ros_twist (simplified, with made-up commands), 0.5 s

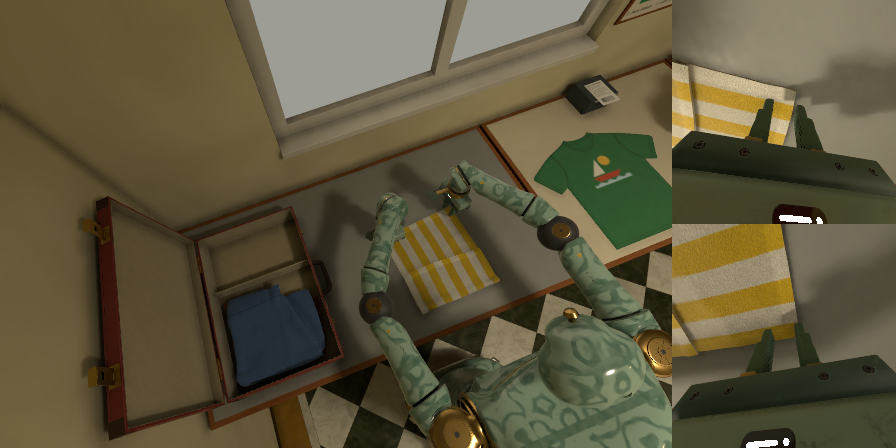R 704 -110 43, -5 0 -100, 99 9 -5, 28. L 683 134 45, -4 0 -100, 99 10 -4, 28. Base. Camera 324 379 1110, 41 -8 -91, -34 -94 -7

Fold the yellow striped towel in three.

right_twist: {linear: {x: 0.003, y: 0.000, z: -0.001}, angular: {x: 0.00, y: 0.00, z: 0.00}}
right_gripper: {position: 0.028}
left_twist: {linear: {x: 0.003, y: 0.001, z: -0.002}, angular: {x: 0.00, y: 0.00, z: 0.00}}
left_gripper: {position: 0.028}
cmd_vel: {linear: {x: 0.000, y: 0.000}, angular: {z: 0.000}}
